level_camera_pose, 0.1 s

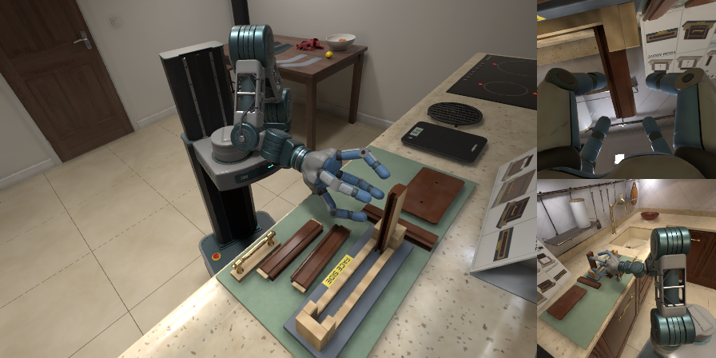R 172 406 423, 72 9 -68, 44 -82 36, 78, tips 0 -49 158, 48 0 157, 0 48 157, -48 0 158. Base. Camera 1500, -6 63 77, 100 9 0
R543602356572509432544418536078t500500500i500500500m500500500r500500500 B500500500

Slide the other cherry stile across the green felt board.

R543603358571523433537407507078
